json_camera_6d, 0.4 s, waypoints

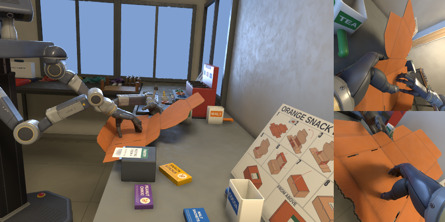R -186 102 1152, 13 94 31, 88 -25 41, 70, tips 15 9 127, 21 92 126, 4 97 124, -12 99 122, -28 99 105. L -84 11 1301, -37 23 -90, -86 -46 24, 83, tips 15 1 124, 18 -100 124, 4 -95 125, -12 -95 122, -28 -96 106. Base. Camera 1204, 6 -97 -25
{"right": {"position": [-0.186, 0.102, 1.152], "rotation": [-0.464, -0.219, 0.858, 0.876, -0.254, 0.409], "gripper": 0.070, "thumb": [0.015, 0.009, 0.127], "index": [0.021, 0.092, 0.126], "middle": [0.004, 0.097, 0.124], "ring": [-0.012, 0.099, 0.122], "little": [-0.028, 0.099, 0.105]}, "left": {"position": [-0.084, 0.011, 1.301], "rotation": [0.357, -0.861, -0.362, -0.858, -0.456, 0.238], "gripper": 0.083, "thumb": [0.015, 0.001, 0.124], "index": [0.018, -0.100, 0.124], "middle": [0.004, -0.095, 0.125], "ring": [-0.012, -0.095, 0.122], "little": [-0.028, -0.096, 0.106]}, "base": [0.000, 0.000, 0.000]}

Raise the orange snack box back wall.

{"right": {"position": [-0.187, 0.117, 1.155], "rotation": [-0.457, -0.306, 0.835, 0.885, -0.059, 0.463], "gripper": 0.078, "thumb": [0.015, 0.001, 0.125], "index": [0.021, 0.095, 0.126], "middle": [0.004, 0.097, 0.125], "ring": [-0.013, 0.098, 0.122], "little": [-0.028, 0.099, 0.105]}, "left": {"position": [-0.092, 0.023, 1.305], "rotation": [0.114, -0.901, -0.419, -0.901, -0.272, 0.339], "gripper": 0.078, "thumb": [0.015, 0.001, 0.124], "index": [0.022, -0.089, 0.127], "middle": [0.004, -0.096, 0.125], "ring": [-0.012, -0.095, 0.122], "little": [-0.028, -0.097, 0.106]}, "base": [0.000, 0.000, 0.000]}
